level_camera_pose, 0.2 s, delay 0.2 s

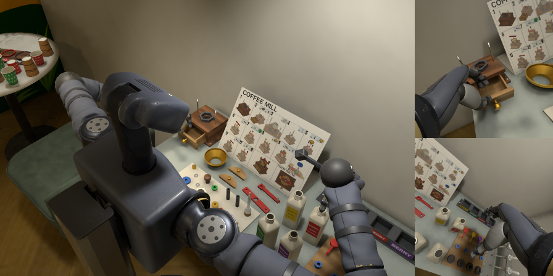R 344 799 590, 0 100 0, 70 0 71, 96, tips 15 -12 123, 21 106 124, 4 106 125, -13 107 122, -28 104 102. L -112 1047 1149, 38 92 -12, -72 21 -67, 26, tips 15 -27 124, 24 -68 126, 7 -67 125, -10 -41 66, -21 -39 59. Base. Camera 1939, -1 70 72, 100 1 0
R586700397500600500570500571096t500500500i500500500m500500500r500500500l500500500 L472762537538592488428521433026t500500500i500500500m500500500r500500500l500500500 B500500500

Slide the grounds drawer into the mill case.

L472761537537592488428521433026i500499500r500501500l499500499
